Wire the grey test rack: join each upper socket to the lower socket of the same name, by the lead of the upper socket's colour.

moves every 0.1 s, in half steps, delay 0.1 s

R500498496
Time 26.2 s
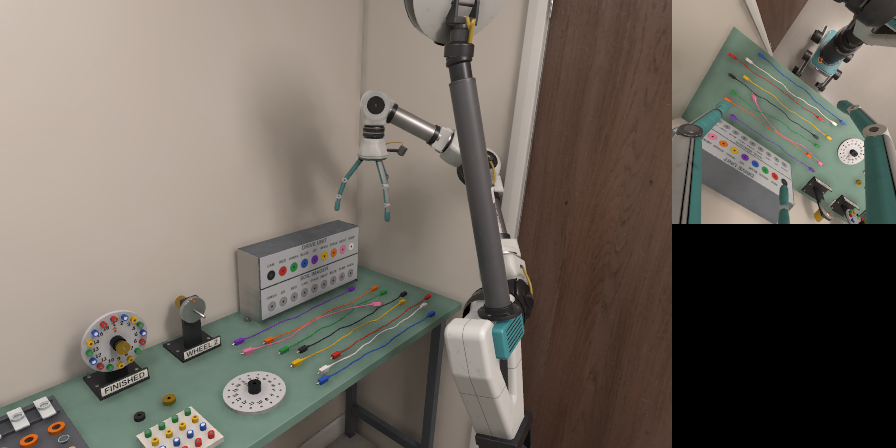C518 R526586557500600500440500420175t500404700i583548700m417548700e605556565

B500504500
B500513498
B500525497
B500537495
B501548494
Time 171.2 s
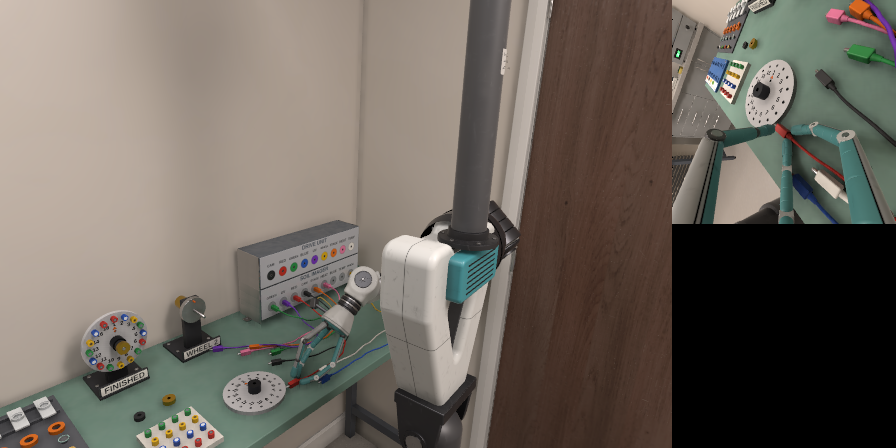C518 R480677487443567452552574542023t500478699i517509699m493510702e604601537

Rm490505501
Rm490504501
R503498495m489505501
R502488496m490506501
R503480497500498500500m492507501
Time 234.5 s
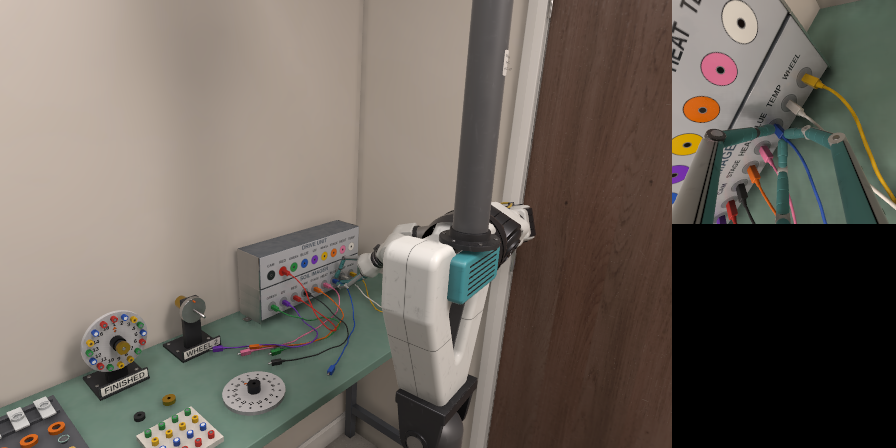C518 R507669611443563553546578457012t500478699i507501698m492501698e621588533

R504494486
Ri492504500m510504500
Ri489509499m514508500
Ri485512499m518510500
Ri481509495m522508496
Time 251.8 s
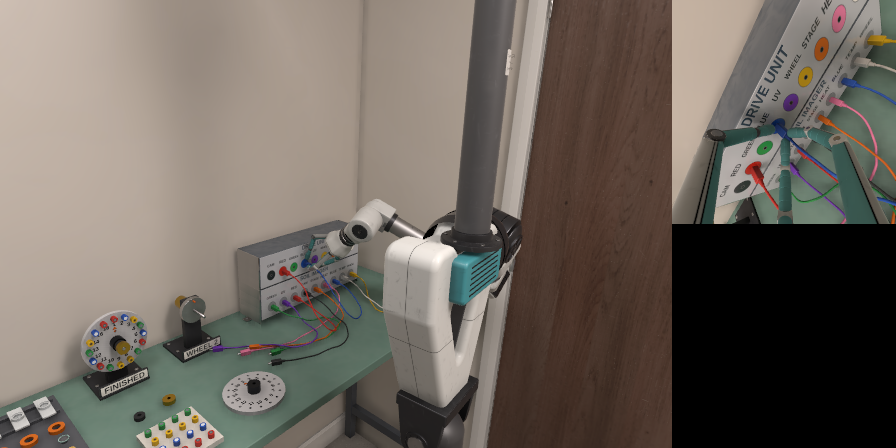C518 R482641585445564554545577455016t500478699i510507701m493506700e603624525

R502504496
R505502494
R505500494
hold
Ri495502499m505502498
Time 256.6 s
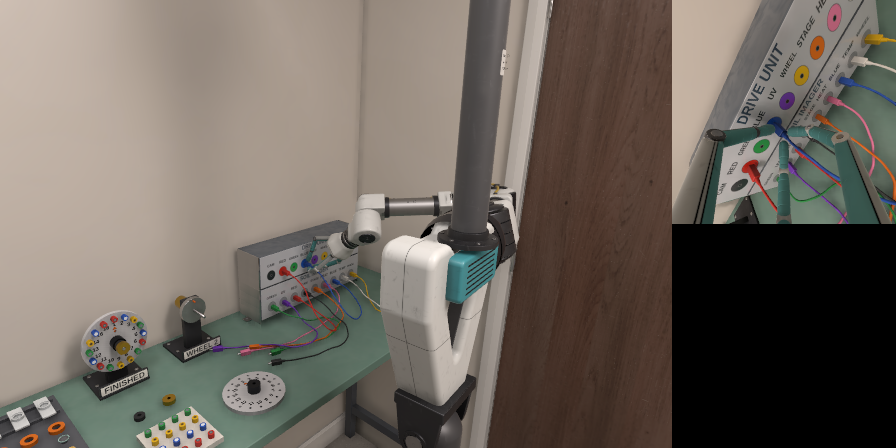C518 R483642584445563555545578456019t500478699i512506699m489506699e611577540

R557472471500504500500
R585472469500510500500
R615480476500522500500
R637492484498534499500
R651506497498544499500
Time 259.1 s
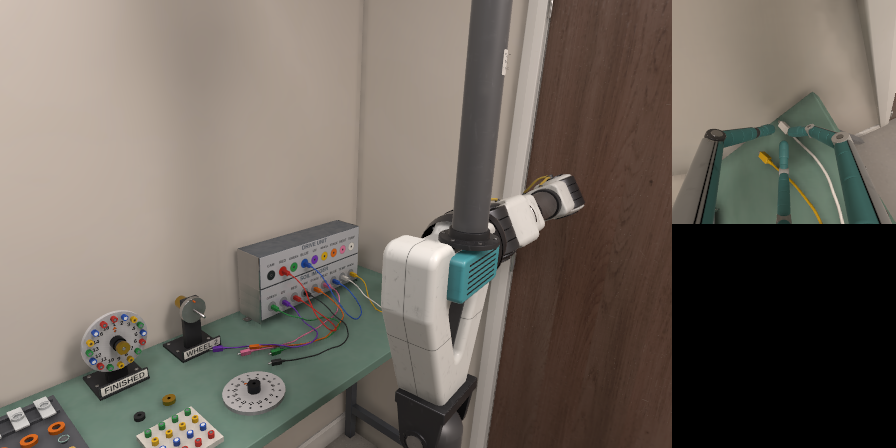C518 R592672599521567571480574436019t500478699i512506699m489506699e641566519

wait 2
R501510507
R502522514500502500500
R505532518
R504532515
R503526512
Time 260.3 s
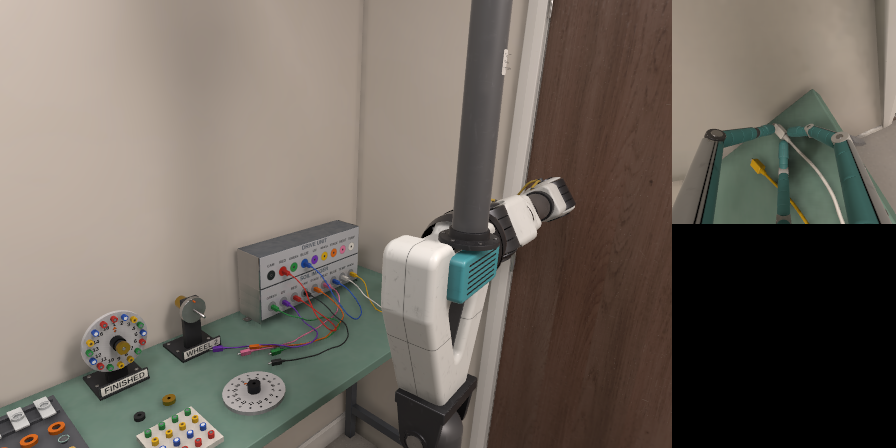C518 R593678603522567571480574436018t500478699i511505699m489505699e637568523

Ri500504501m499504502
Ri500506501m499505502
Ri489499499m509499500
Ri488499499m511499499
Ri488498498m512498498
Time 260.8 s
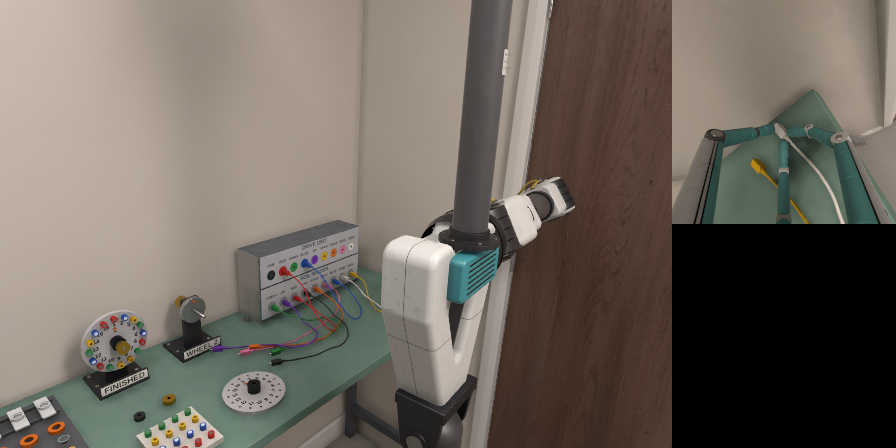C518 R593678603522567571480575436017t500478699i510506699m490505700e637568523

Ri486497496m515496495
Ri484496494m516497494
Ri484496494m517497494
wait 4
R501480498i493497496m509498495
R499460497i489496494m512498494
R495432497500498500500i487496493m514498493
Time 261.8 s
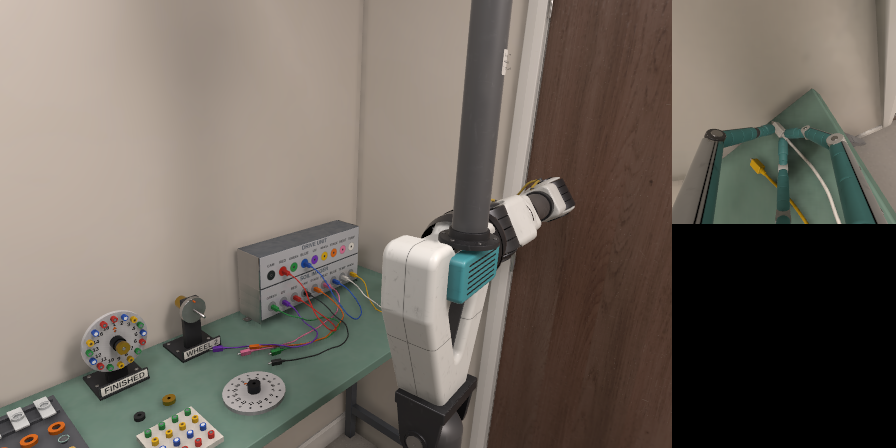C518 R593678603522567571480574436012t500478699i508502699m492502699e638568522

R491408496501492498500i482496492m518498492e537480462
R484392497501478498500i478496491m522498491
R476384495500464500500i477497492m525498491
R461380498500450500500
R445380499502442501500
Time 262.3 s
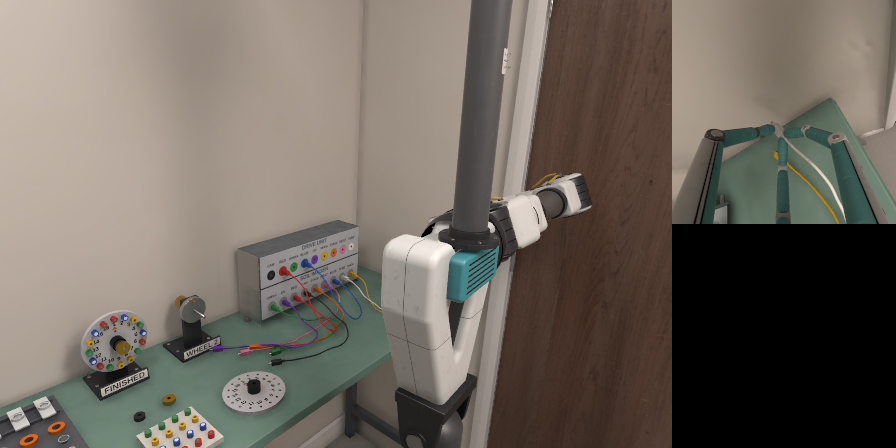C518 R590662603516567573486574434011t500478699i507502698m493502698e645563514

R425386501502438501500
R411396503502436501500
R396412505502434501500
R388428510502434501500
R381444520502432501500
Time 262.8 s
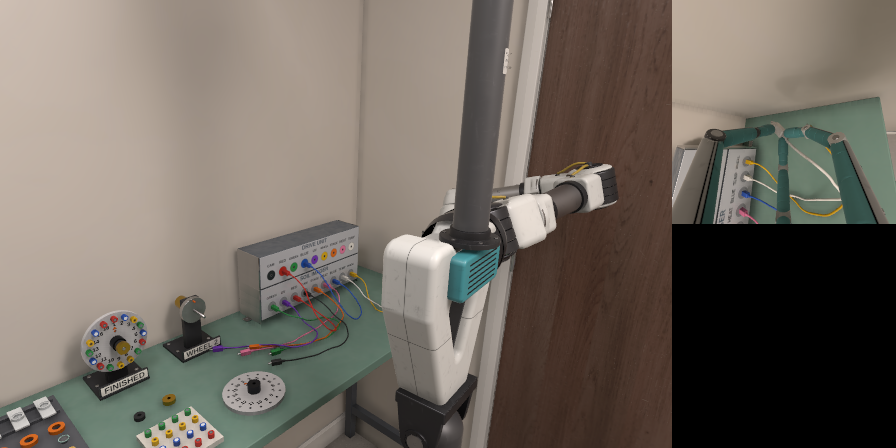C518 R574641604485567573514574434011t500478699i507502698m494502698e652555504

R376460531501434503500
R379478543501436503500e461518557
R385494555503438503500e454546567
R391508564505448503500
R398520568505458503500
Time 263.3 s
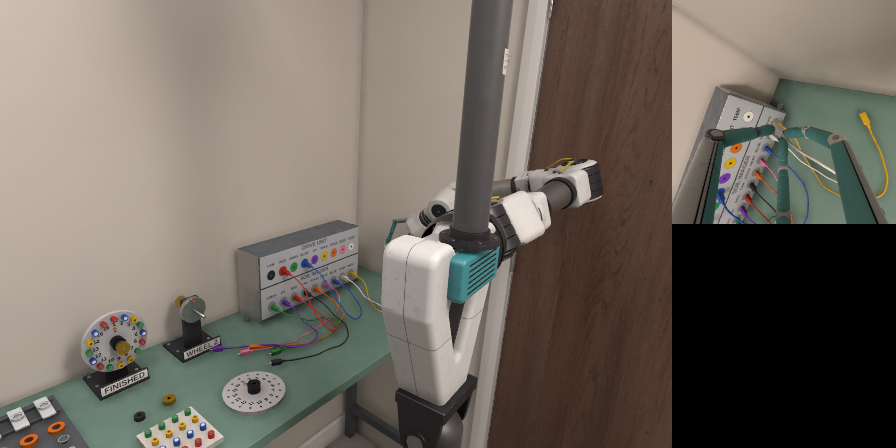C518 R546635610453568557543574448011t500478699i507502698m494502698e643558515

R407528563504472502500
R423532553
R440526539502492501500
R457518526
R474510514
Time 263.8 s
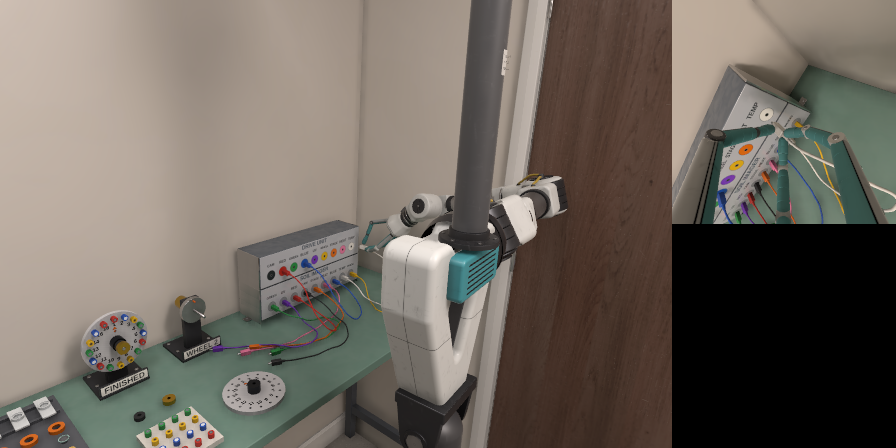C518 R531640622444567549550575456011t500478699i507502698m494502698e634568526

hold
hold
hold
hold
hold
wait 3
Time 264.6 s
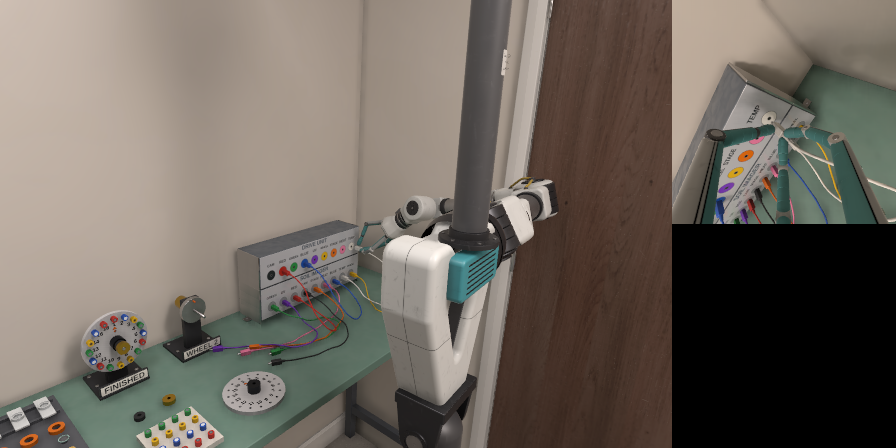C518 R527642624444566549550575456011t500478699i507502698m494502698e631570528

R499494493
hold
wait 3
R493498497503508503500
R488500497506512505500
R486498498506512505500
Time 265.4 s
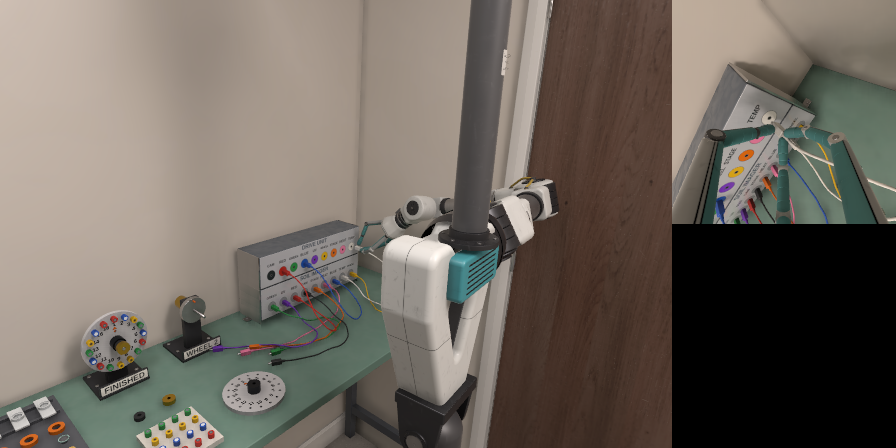C518 R527642624444566550549575456011t500478699i507502698m494502698e631570528

R487496500
R488496503
R489496504
R487496505
R484496506
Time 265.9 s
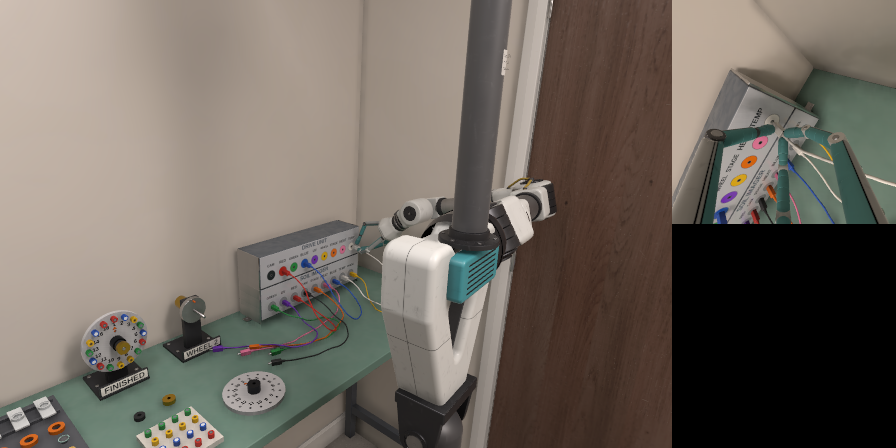C518 R525642626445563555545577456011t500478699i507502698m494502698e630571529

R482494510
R479494512i491496498m506497498
R478492514i487493496m509493497
R476492513i484488494m512487495
R480492511i483485492m515484493
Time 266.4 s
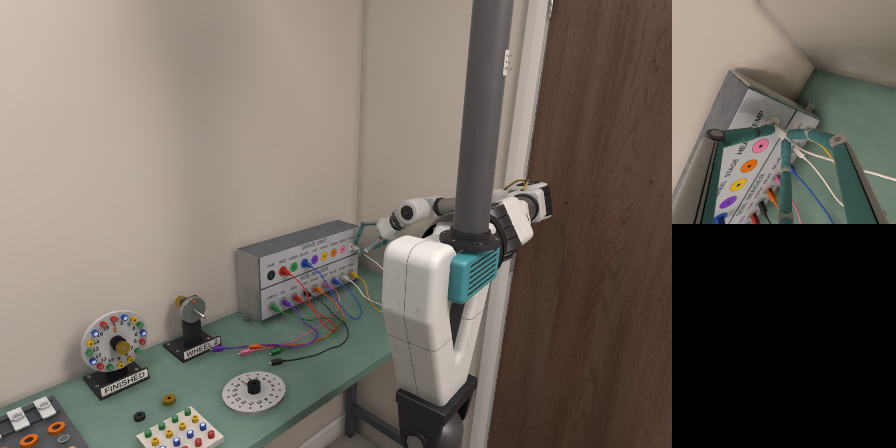C518 R524642627446564555546577455015t500478699i508506700m492507699e628572530

R480492511501500503500i483483491m515482492
R480494511i481484490m517484491
hold
hold
hold
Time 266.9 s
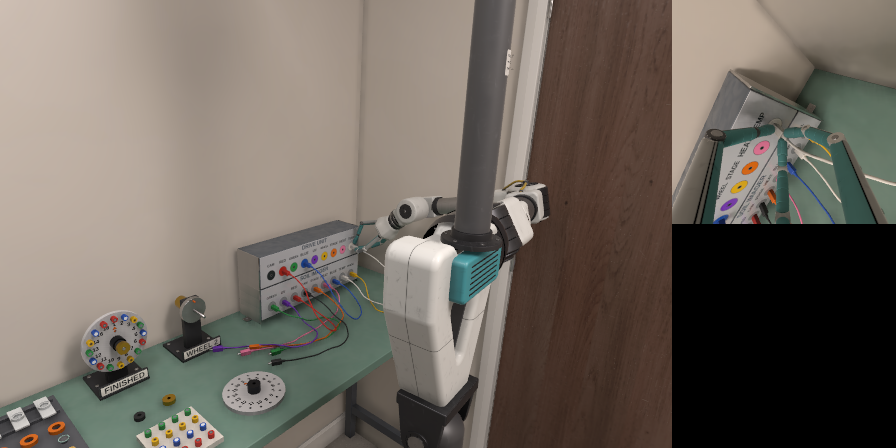C518 R523642628446565554546576455012t500478699i507502699m492502699e627573531

R486492502
R493494497
R497494492
R501492489
R498490490
hold
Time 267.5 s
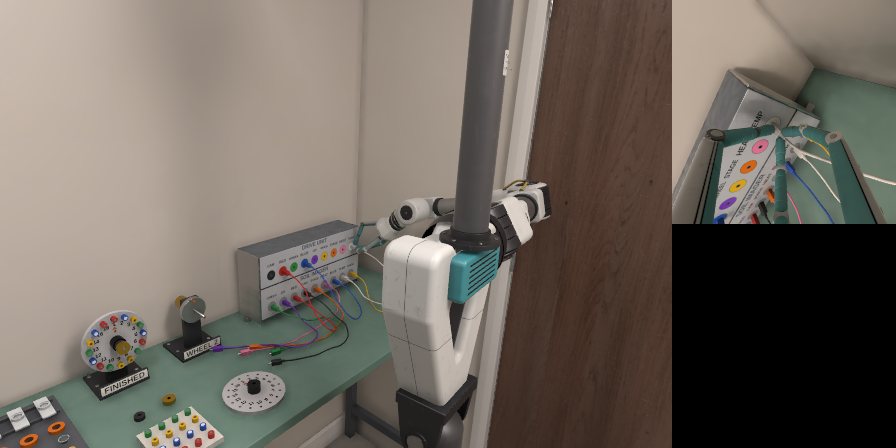C518 R524643627446564554546577455012t500478699i507497698m492498698e628572530

hold
hold
Ri507504500m493504500
Ri512507500m488507500
Ri510506499m489506499
Ri507506501m493506501
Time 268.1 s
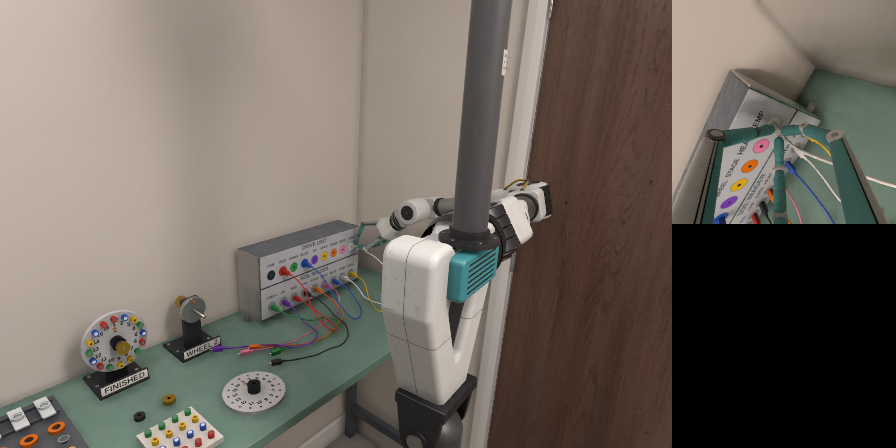C518 R524642627445563554545577455017t500478699i512498697m488498697e628572530

Ri498504501m503504501
Ri495503502m506503502
Ri494502501m506502501
hold
Ri498501500
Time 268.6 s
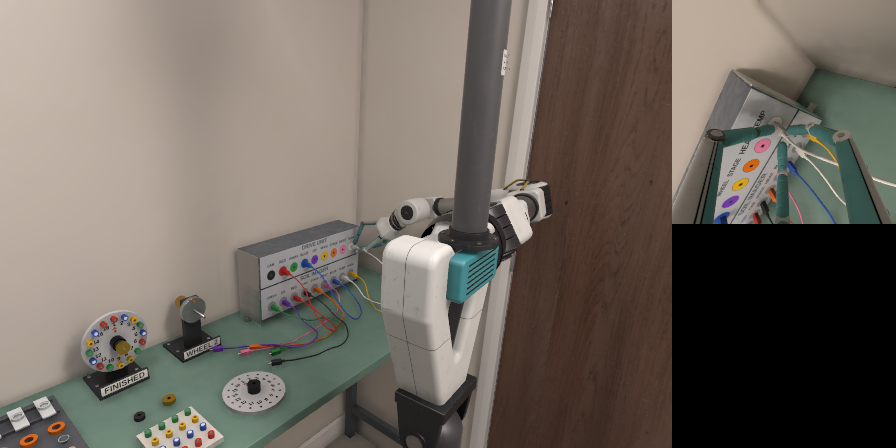C518 R523642627445563554545577456020t500478699i513505699m488505699e628572530

Rm501501500
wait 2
R509486484
R524476471500502500500
R547466455500508500500
R568464443500518500500
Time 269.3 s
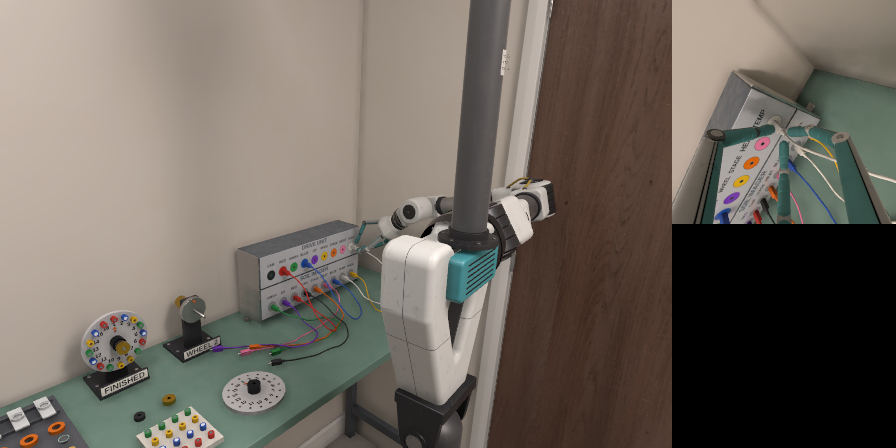C518 R526640625445563555545577455019t500478699i511506699m489507699e630570529

R588476433498532499500e562450442
R604492427497546497500e561456438
R620514430497556497500
R631534439496564498500
R634558447498570499500
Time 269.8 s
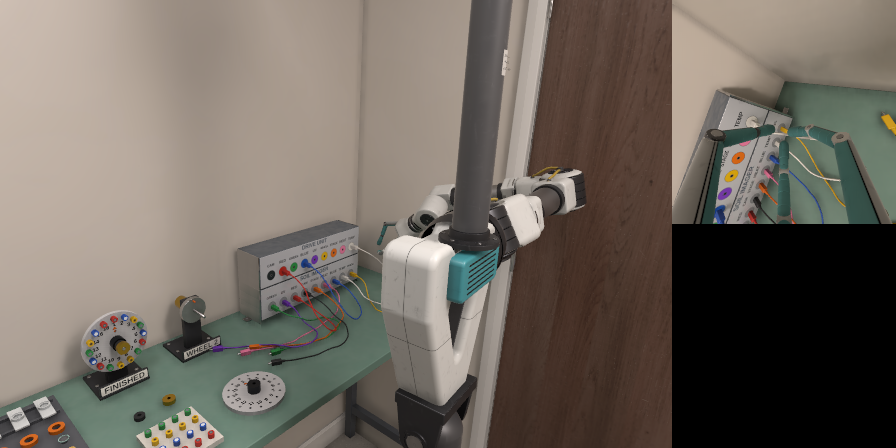C518 R546639613462565566533576444019t500478699i511506699m489507699e642561518

R626578455498572499500
R610596462498568499500
R586606471498564499500
R560606479498550499500
R540598485498534499500
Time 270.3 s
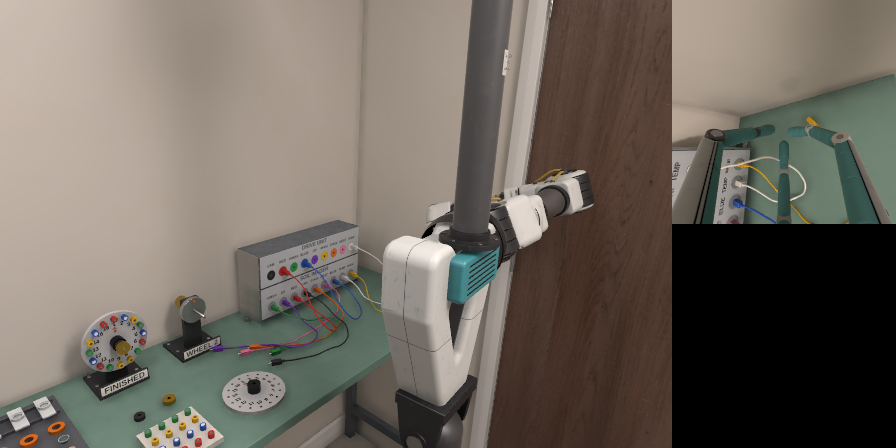C518 R571657606495566575505575434019t500478699i511506699m489507699e644562515

R523580489500520500500
R512560492
R504536495
R502518496
hold
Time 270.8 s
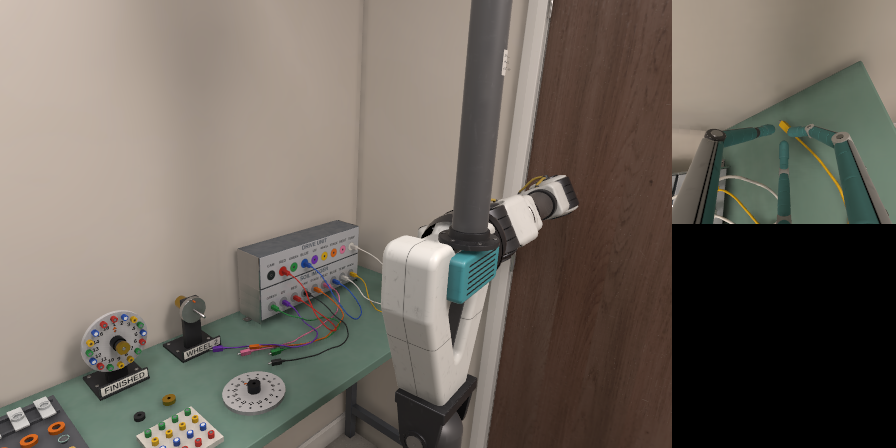C518 R576671605503566575497575434019t500478699i511506699m489507699e639567522

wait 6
R501498498
hold
hold
hold
R502506505
R502514514498500499500
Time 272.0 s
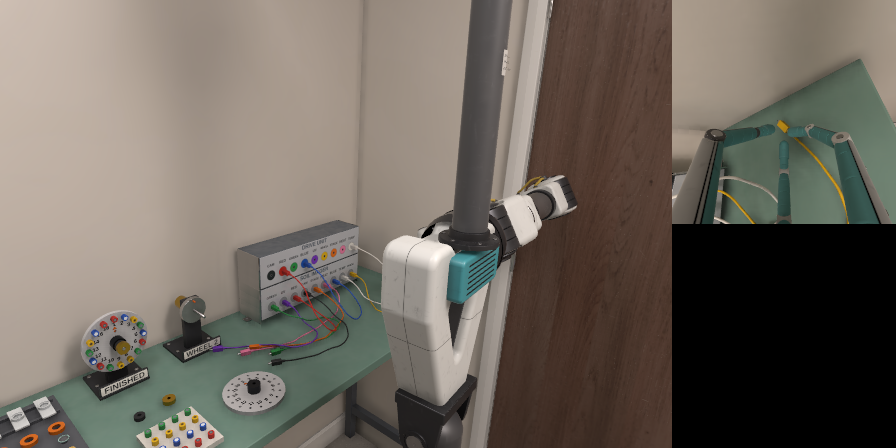C518 R576672605503567574497575433019t500478699i511506699m489507699e638567522

R502522519
R502526519498498499500
R502526514500498500500
R501522512
R500514509
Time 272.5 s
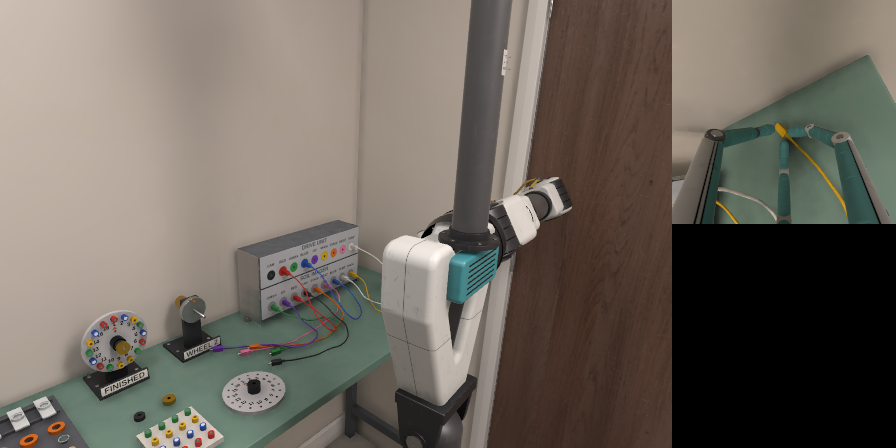C518 R576677608503567574497574433019t500478699i511506699m489507699e635569525

R500508509
R500504504
Rm500500501
Ri500502501m499501502
Ri501503502m499502503
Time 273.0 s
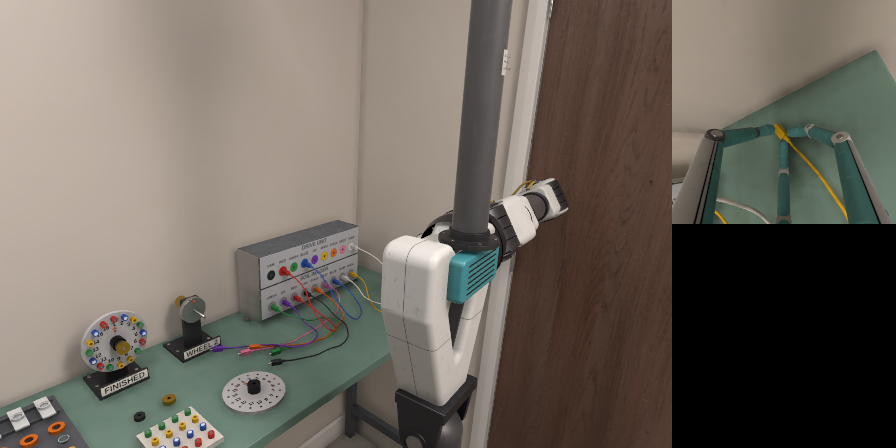C518 R576679610503567574497574433018t500478699i511505699m489505699e634570525

Ri501504502m498504502
Ri502505502m497506502
Ri502506502m496508501
Ri489498499m511499497
Ri489498498m515497495
Ri487496497
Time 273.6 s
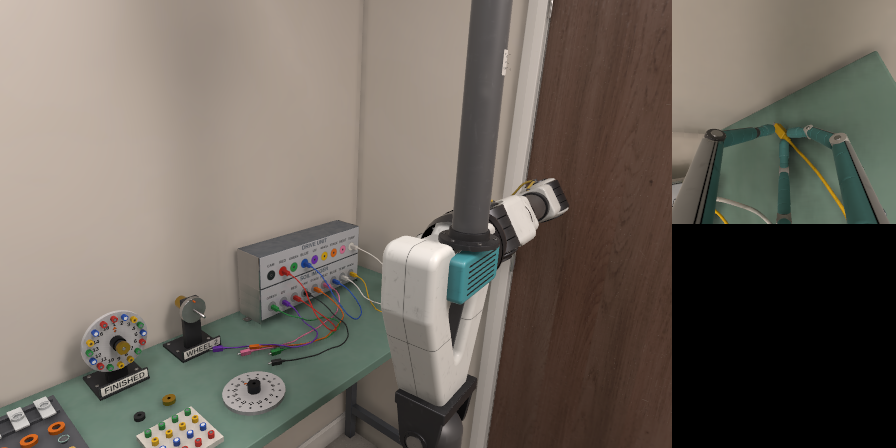C518 R576678610503567574497574433015t500478699i508505700m492506699e634570525

Ri485495494m515496494
Ri484496494m515495494
Ri484497494
hold
hold
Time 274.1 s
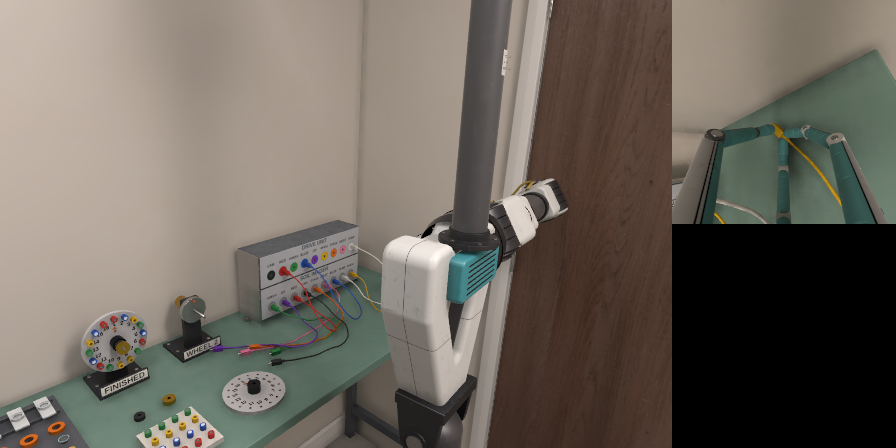C518 R576679610503567574498574433012t500478699i507502699m493503699e634570525

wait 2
R499478497i492499497m508498498
R497458497i488498495m512496497
R492428494i484498493m516495496
R483404490i481498492m520495494
R466382482500496500500i478498491m523496492
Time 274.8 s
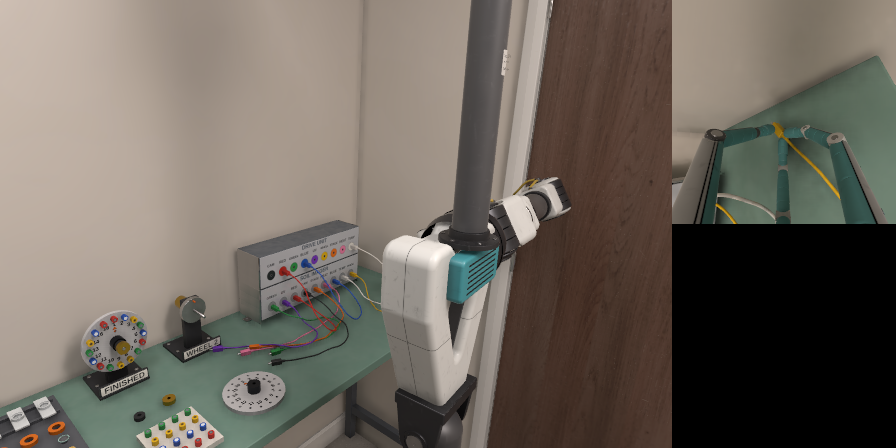C518 R576672610503567574497574433012t500478699i507502699m493502700e637567523

R448374474500490500500i475498490m525496490e529484471
R429378463500476500500
R413388455500462500500
R394406447500450500500
R379420442502444501500
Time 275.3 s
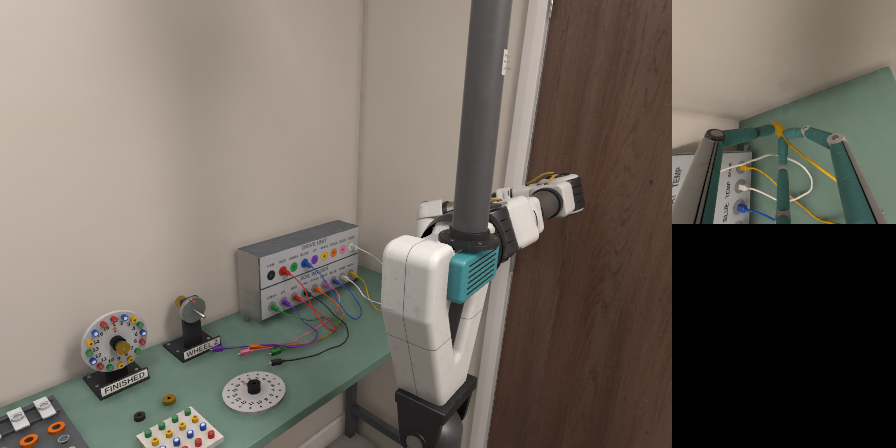C518 R562649604493568573507574433011t500478699i507502699m493502700e643563517

R365436440502440501500
R357450443502440501500
R350462453500438500500
R347474465499440502500
R350486486499448502500
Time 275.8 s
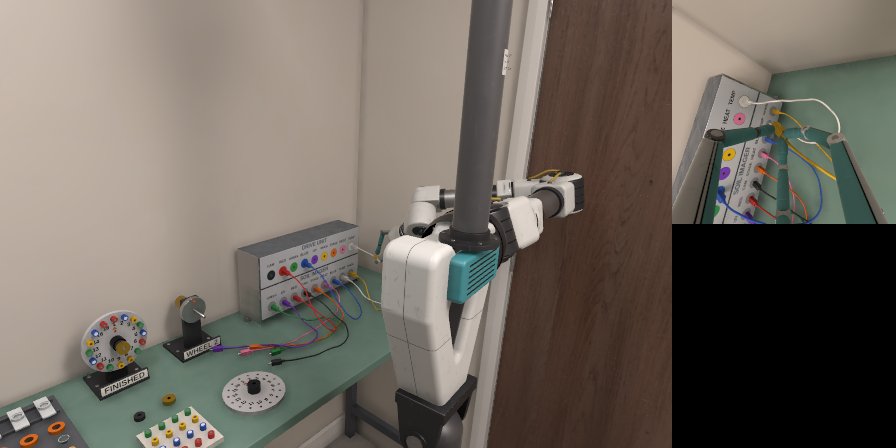C518 R536639594468567566531574440011t500478699i507502699m493502700e641564519

R359500506501458503500
R381512520501472503500
R403518530502484501500
R432518528
R452514522
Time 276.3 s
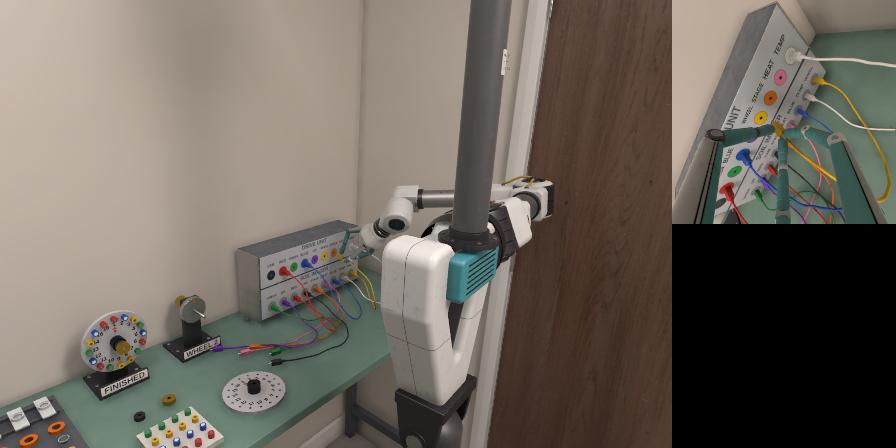C518 R509639595451567555545574450011t500478699i507502699m493502700e628571530

R474508514
hold
hold
hold
hold
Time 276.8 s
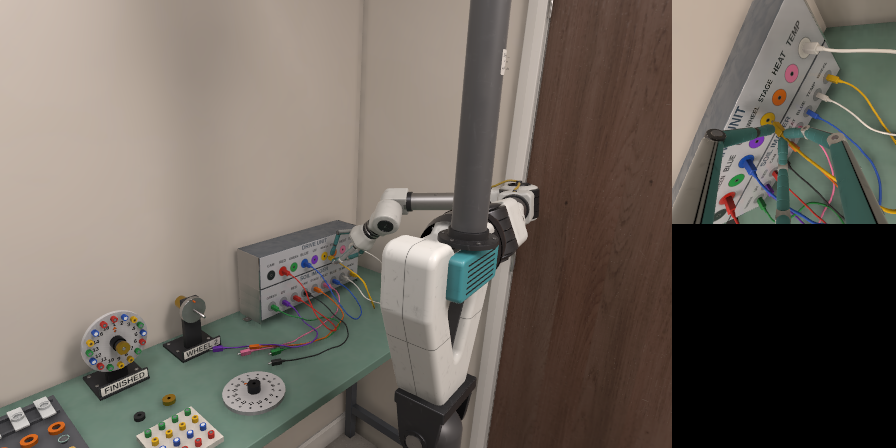C518 R503642598450567555546574451011t500478699i507502699m493502700e623574534

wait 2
R500498500503488503500
R501500503506478507500
R502500505506480507500
R500498504
R497496503
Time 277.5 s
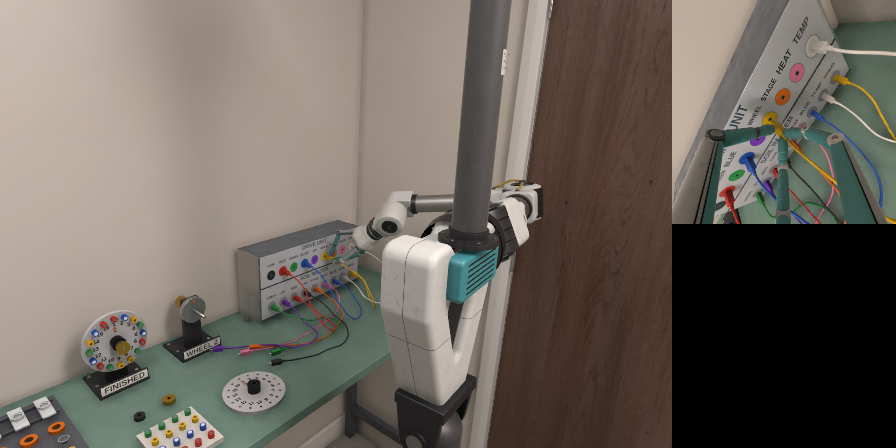C518 R502642599443564551548576457011t500478699i507502699m493502700e625573533

R493496501
R492496503500498500500
R491496505
R489496506
R485496509
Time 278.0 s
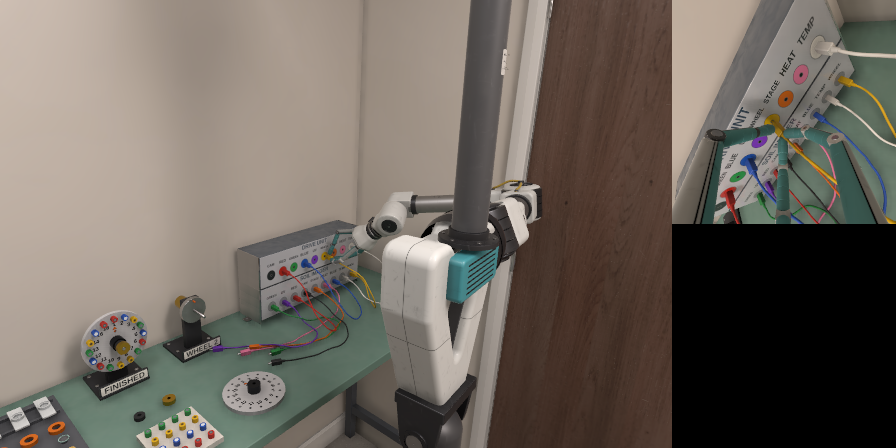C518 R501642600442564551548577458011t500478699i507503699m493502700e624574533

R482494510i495499499m506499497
R481494513i491497498m510498495
R481496513i488494496m512497494
R483496512i484489494m516493492
R482494511i482485491m520488490
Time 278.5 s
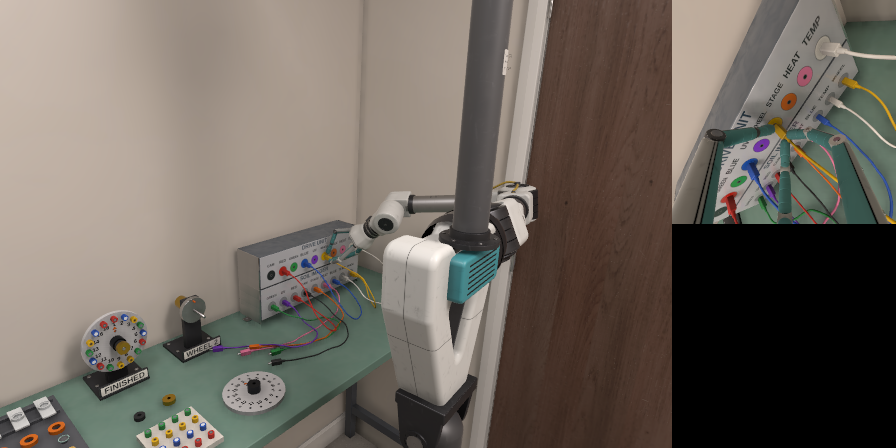C518 R499642602443565550549576457016t500478699i507507700m492507699e622575534

R482494511i482482490m519486491
R480494511
R482496510
hold
hold
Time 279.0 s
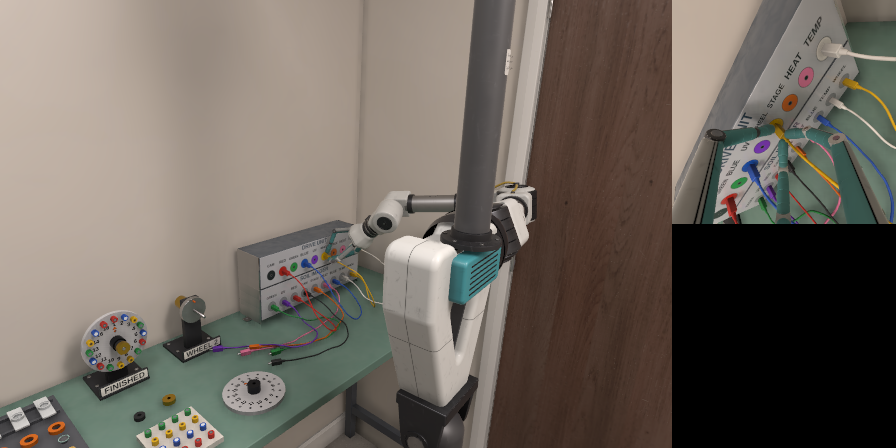C518 R499642603443565550549576457013t500478699i507504698m491504698e621575535

Ri493496498m511497499
R487496505i489494498m514496499
R494498499i486491496m513497500
R502502492i486487495m514493498
R504504491i484485493m517490495
R504502491i481484490m521488490
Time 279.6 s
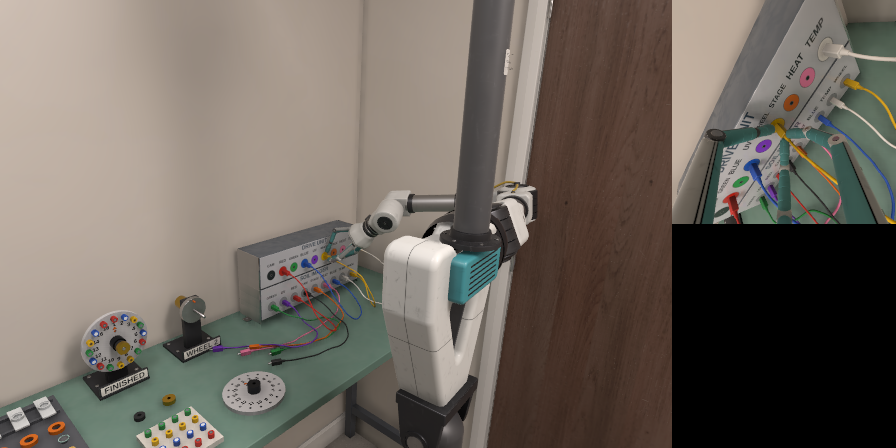C518 R499641602443565550549576457014t500478699i508505700m492505701e621575534

hold
R500496496
hold
hold
Ri510506500m490506500
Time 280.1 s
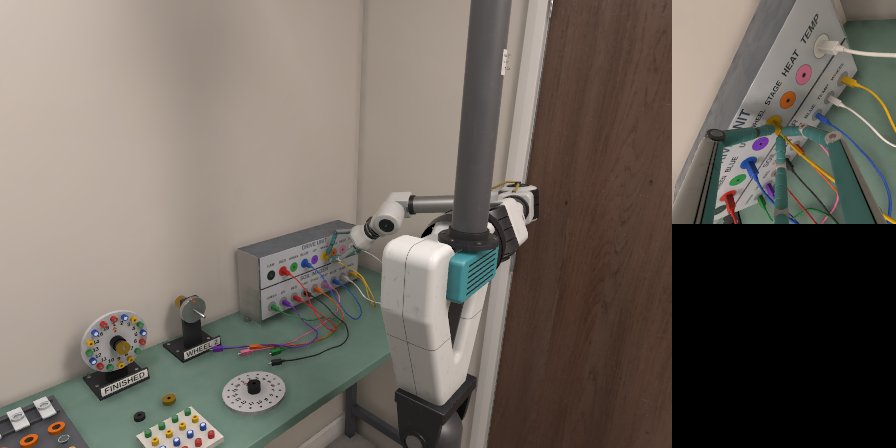C518 R500642601442564550549576458012t500478699i508498699m494498700e622574534

Ri511507499m489507499
Ri510507499
Ri504505500m494505500
Ri497502501m502502501
Ri495501501m505501501
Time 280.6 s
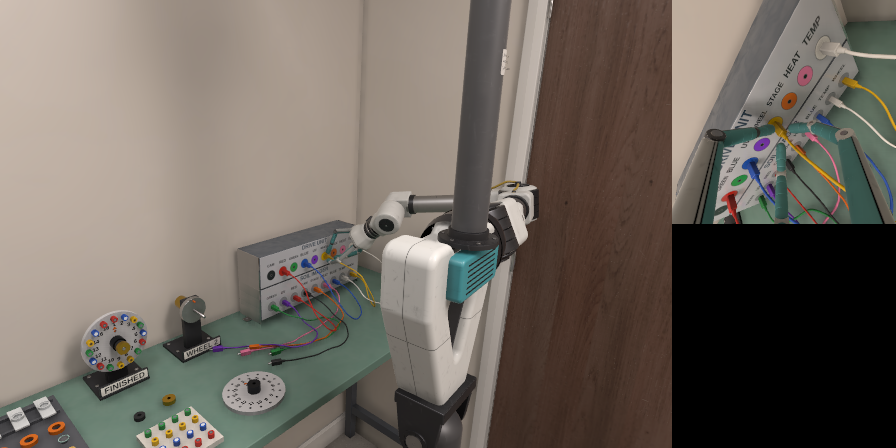C518 R499642602442564551548577458026t500478699i518505698m483505699e623574534

Ri495500501
Rm503500500
hold
hold
R508488482i499501500
R513476466
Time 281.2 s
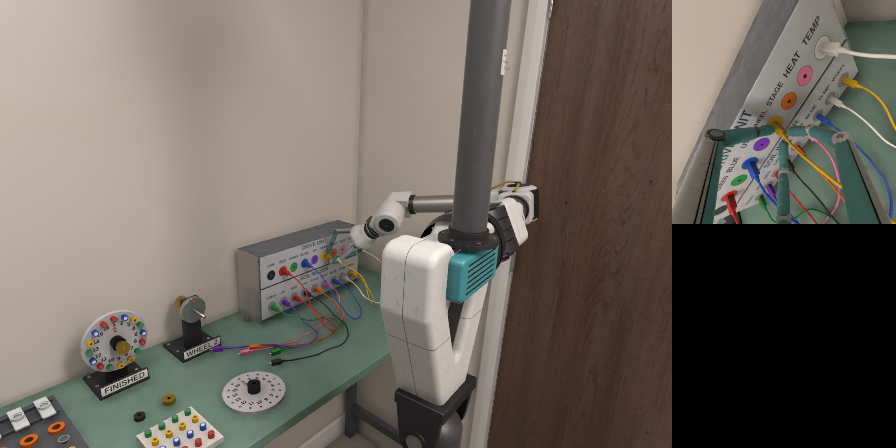C518 R499642602442564551548577458020t500478699i512506699m488506700e623574534

R509466438500498500500
R494464412500492500500
R463474388500480500500
R434486375499470497500
R409502372499460497500
